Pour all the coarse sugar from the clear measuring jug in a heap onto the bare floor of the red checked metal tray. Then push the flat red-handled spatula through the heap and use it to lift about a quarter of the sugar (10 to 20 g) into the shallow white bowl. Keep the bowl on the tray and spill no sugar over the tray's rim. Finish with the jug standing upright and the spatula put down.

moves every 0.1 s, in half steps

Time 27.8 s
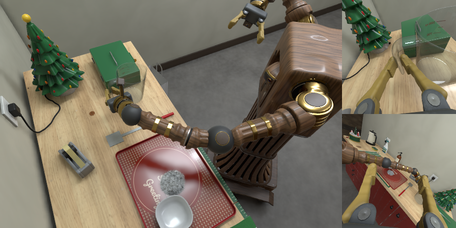C555 R567612415458507410411478540100e627599531 L442670394447536577583501556008e548653332

L513544506
L514538500501500498500
L516528499
hold
L516504499
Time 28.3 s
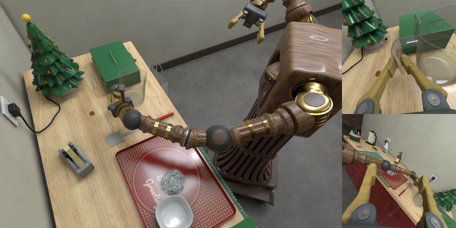C555 R567611415458507409411478540100e627599531 L442678395448536577583499556008e548657335

hold
hold
hold
L516494499500498500500
hold
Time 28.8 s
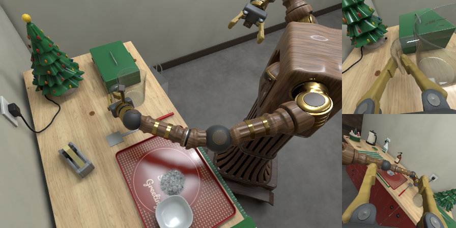C555 R567612415458507409411478540100e627599531 L442679396448537577582498557008e548657335

hold
hold
L514492497501500503517
hold
hold
hold
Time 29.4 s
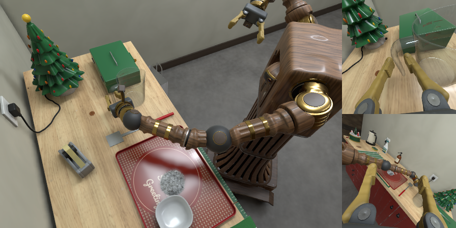C555 R567612415458507409411478540100e627599531 L442679395448536577583499556025e548657334

hold
hold
L516494499
L517492493
L523488482499500502500
L533478462
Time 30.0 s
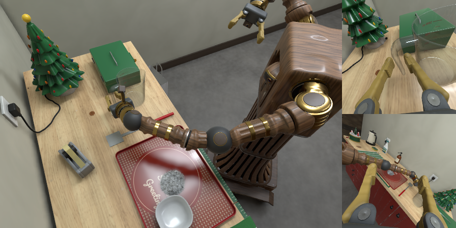C555 R567612415458507409411478540100e627599531 L442678394448536577582499557025e548657333

L547470443
L564468432489512505500
L577474431475526507500
L579486450463542508500
L573498468456550511500
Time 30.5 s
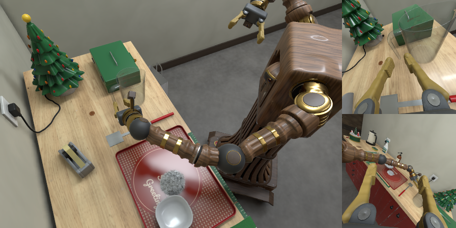C555 R567611415458507409411478540100e627599531 L455673381456544578589509545025e555654315

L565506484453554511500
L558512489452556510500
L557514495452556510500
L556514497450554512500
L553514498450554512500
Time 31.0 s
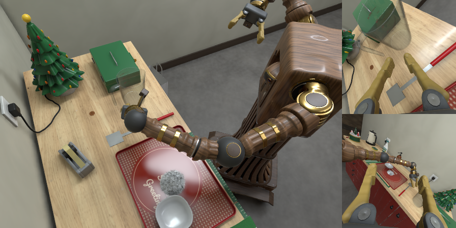C555 R567612415458507409411478540100e627599531 L467677379483570570597525498025e552647319

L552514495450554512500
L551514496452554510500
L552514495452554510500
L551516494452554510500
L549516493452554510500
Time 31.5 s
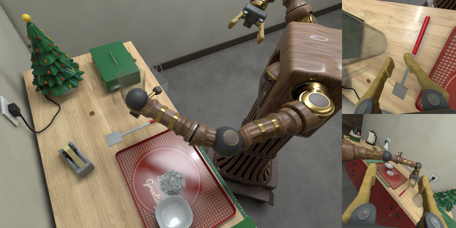C555 R567612415458507409411478540100e627599531 L477680378500591541583523449025e550640324

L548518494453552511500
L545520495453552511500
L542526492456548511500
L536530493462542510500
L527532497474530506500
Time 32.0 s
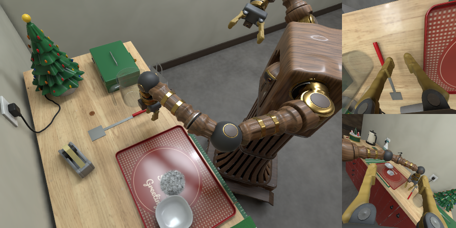C555 R567612415458507409411478540100e627599531 L486686377501600506554505416025e549637326

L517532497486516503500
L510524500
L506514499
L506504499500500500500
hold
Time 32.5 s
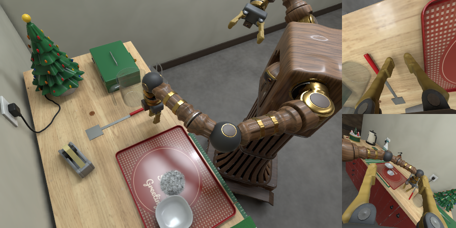C555 R567612415458507409411478540100e627599531 L487691376500600500548500412025e549639326

L506498499
L506498499500500500497
L503498502499500502500
L502498508497498505500
L497498518495498511500
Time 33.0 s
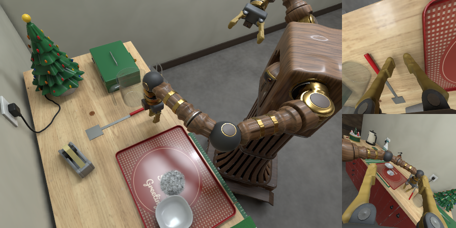C555 R567612415458507409411478540100e627599531 L487691377499600498548499413022e549639327

L493498527490498518500
L488498538486496524500
L484498547483496532500
L483498556480494535500
L482498558479494537500e482510582
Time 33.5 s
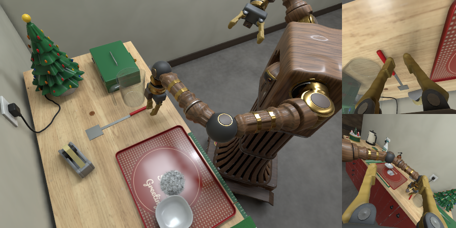C555 R567612415458507409411478540100e627599531 L484691386480597487551499414022e547637333

L485498553482496534500
L488498545483496527500
L490498532488498521500
L495496521493498514500
L500498510
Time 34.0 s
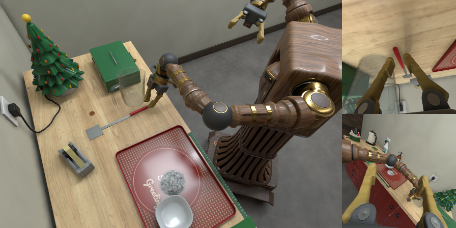C555 R567612415458507409411478540100e627599531 L480691396462589475554500416022e544637344

L503498502499500504500
L504498501499500502500
hold
hold
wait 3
L505500496
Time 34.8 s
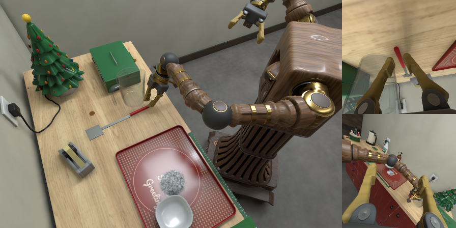C555 R567612415458507409411478540100e627599531 L480691396461588474554500416022e544637345

hold
hold
hold
hold
L506502499
L504506501
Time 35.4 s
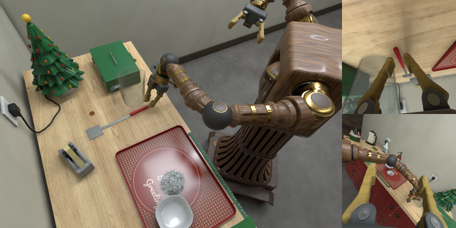C555 R567612415458507409411478540100e627599531 L480691396461588474554500416022e544637344

L504510501
L504510501
L506510499
L507510497
L506512499
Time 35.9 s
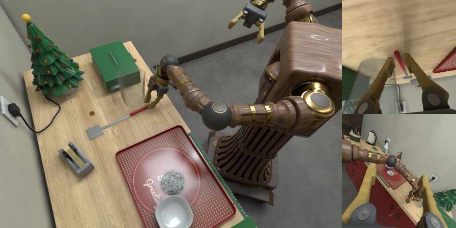C555 R567612415458507409411478540100e627599531 L480694396461588474554500416022e544638345

L504512498
L504510498
L504510498
L506510499
L506510499
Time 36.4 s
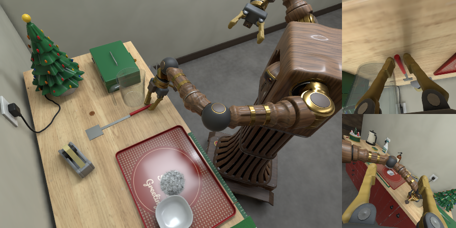C555 R567612415458507409411478540100e627599531 L480697396461588474554499416022e544639345

L506506499
R503500499 L506498499
hold
hold
hold
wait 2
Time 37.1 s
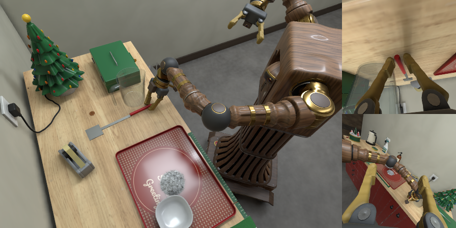C555 R567612415458507409411478540100e627599531 L480697396461588474554500416022e544639345

L504498498500500500478
hold
hold
hold
L504496501
